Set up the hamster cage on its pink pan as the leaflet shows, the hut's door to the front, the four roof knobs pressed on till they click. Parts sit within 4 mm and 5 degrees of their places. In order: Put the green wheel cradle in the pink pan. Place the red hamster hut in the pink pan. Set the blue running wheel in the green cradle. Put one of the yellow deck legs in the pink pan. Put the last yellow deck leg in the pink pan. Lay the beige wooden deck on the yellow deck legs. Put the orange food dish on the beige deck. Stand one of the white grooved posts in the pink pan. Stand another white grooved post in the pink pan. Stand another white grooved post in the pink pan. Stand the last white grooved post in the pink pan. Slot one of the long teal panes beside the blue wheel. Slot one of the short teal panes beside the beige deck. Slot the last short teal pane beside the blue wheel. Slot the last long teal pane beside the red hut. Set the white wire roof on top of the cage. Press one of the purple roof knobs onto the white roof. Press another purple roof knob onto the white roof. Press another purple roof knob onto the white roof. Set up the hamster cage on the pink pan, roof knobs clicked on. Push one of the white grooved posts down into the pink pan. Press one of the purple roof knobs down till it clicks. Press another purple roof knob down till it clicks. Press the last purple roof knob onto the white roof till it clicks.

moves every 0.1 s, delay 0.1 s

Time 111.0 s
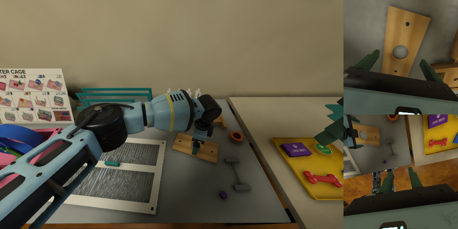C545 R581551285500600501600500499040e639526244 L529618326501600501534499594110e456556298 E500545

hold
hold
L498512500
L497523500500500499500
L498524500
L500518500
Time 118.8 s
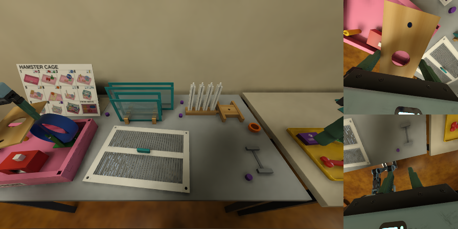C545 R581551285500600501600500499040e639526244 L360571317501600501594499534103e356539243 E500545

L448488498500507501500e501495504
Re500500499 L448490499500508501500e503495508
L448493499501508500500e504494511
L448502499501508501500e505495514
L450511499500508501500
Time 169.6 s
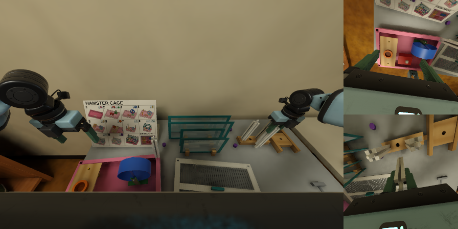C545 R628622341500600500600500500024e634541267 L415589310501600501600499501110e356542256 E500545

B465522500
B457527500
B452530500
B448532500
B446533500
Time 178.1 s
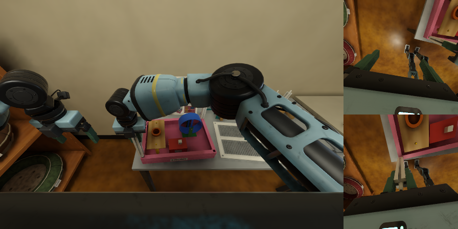C545 R459611323500600502600500508024e532537307 L415589310501600502600499501110e357542258 E500545

R500506500
R500506500
R500505500
R500505499
R500505499
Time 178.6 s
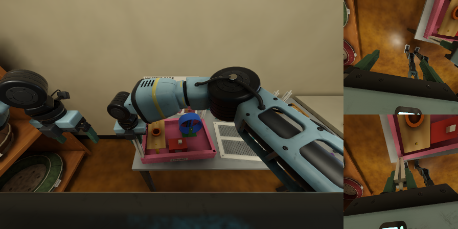C545 R459614323500600502600500508024e532538307 L415589310501600502600499501110e357542258 E500545

R500505500
R500505500
R500506499
R500506499
R500505499
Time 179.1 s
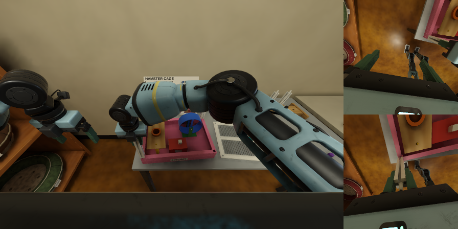C545 R459618323500600502600500508024e531540307 L415589310501600502600499501110e357542258 E500545

R500505500
R500504500
hold
hold
R500502499500500500516
hold
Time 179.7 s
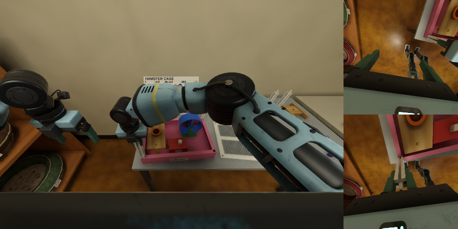C545 R459619323500600502600500508024e531541307 L415589310501600502600499501110e357542258 E500545

hold
hold
R500495500
R500489500
R500480500e501485499
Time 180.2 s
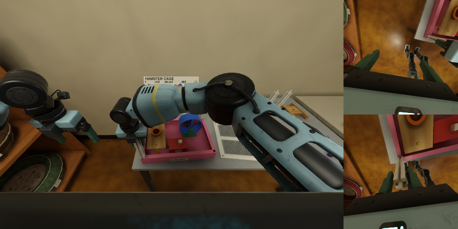C545 R459618323500600502600500508040e531540307 L415589310501600502600499501110e357542258 E500545

R500470501
R500463501
R500462500
R500465500
R500474500
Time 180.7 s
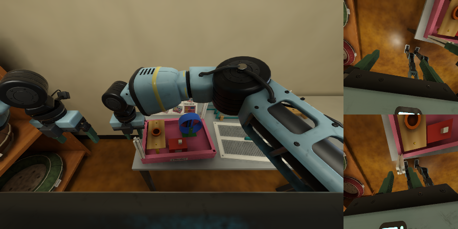C545 R459600323499600502600500508040e533530306 L415589310501600502600499501110e357542258 E500545

R500485499500500500500
R500494500
hold
hold
hold
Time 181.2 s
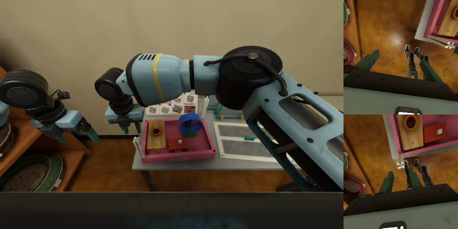C545 R459595323500600502600500508040e534528306 L415589310501600502600499501110e357542258 E500545

B501499500
B502496500
B505493500
B508489500
B510486500
B512482500
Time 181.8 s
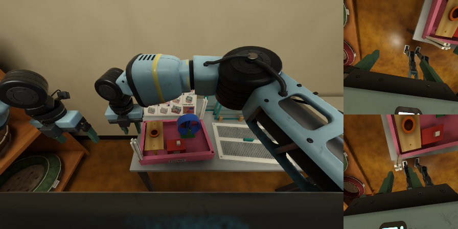C545 R459595323500600502600500508040e534528306 L415589310501600502600499501110e357542258 E500545

B514479500
B516476501
B519474501
B521471500
B522469500
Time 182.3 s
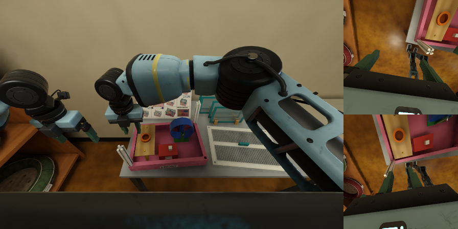C545 R459595323500600502600500508040e534528306 L415589310501600502600499501110e357542258 E500545

B523467501
B524465501
B525463500
B526463500
B526462501
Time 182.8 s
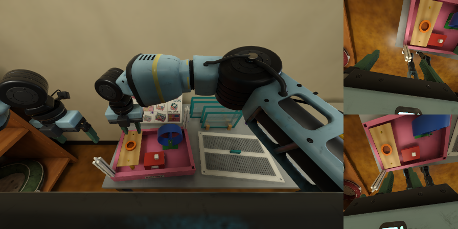C545 R459595323500600502600500508040e534528306 L415589310501600502600499501110e357542258 E500545

B526462501
B527462500
B527462500
B526463501
B525464501
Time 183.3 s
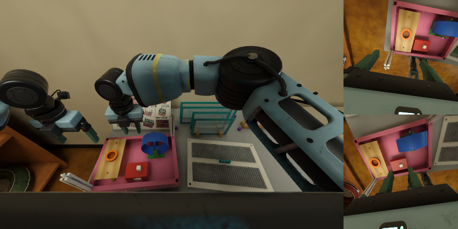C545 R459595323499600502600500508040e533528306 L415589310501600502600499501110e357542257 E500545

B524465500
B523467500
B521469500
B520471501
B518474501
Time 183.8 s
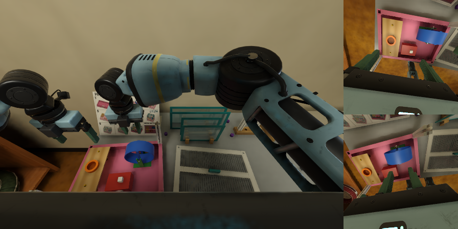C545 R459595323499600502600500508040e533528306 L415589310501600502600499501110e357542257 E500545

B516477500
B514480500
B512483500
B509486500
B507490500
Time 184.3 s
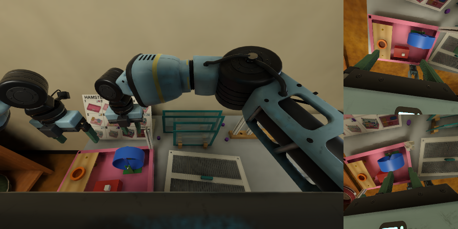C545 R459595323499600502600500508040e534528306 L415589310501600502600499501110e357542257 E500545

B505494500
hold
hold
hold
hold
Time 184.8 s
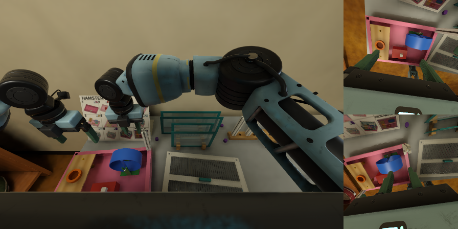C545 R459595323500600502600500508040e534528306 L415589310501600502600499501110e357542258 E500545

hold
hold
hold
hold
R509500502500498500495
R521501505500495500500
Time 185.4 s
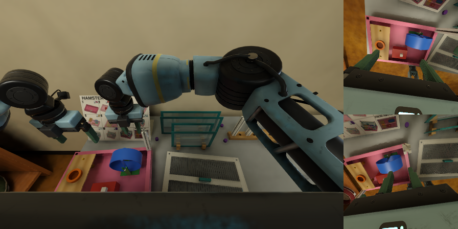C545 R460595323500600502600500508040e535528306 L415589310501600502600499501110e357542258 E500545

R535502509500491500500
R545503511500489500500
R549502513499488500500e546497507
R550502513499487499500e546497504
R551503513500487499500e546499501
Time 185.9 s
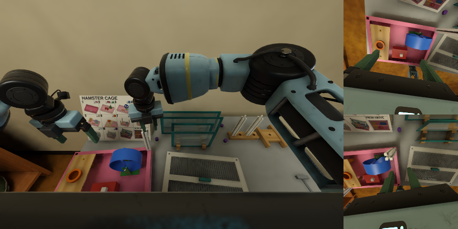C545 R481596329499600502596500527035e558527310 L415589310501600502600499501110e357542258 E500545

R551503513500487500500e547501498
R551502513500487500500e545502496
R552504513499487499500e543504494
R552504513499487499500e542504492
R550502513500487500500e541503489
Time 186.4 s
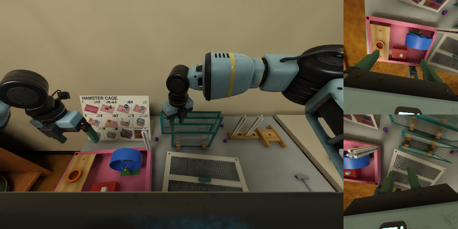C545 R510598336499600501587500550035e583529308 L415589310501600502600499501110e357542258 E500545

R551503513500487500500e539504488
R551502513500487499500
R551502514500487499500
R550502514500487500500
R551503513500488500500e529504483
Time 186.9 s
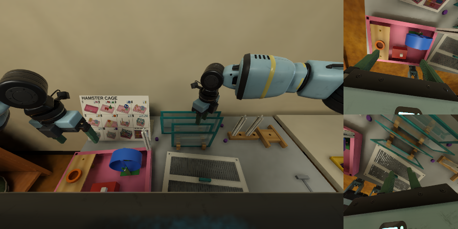C545 R538599343499600501572500570035e603532300 L415589310501600502600499501110e357542257 E500545

R551503513500488499500e526503483
R550502514500487499500e523504484
R550504513500487500500e521506485
R551503513500487500500e519505485
R551502514500487499500
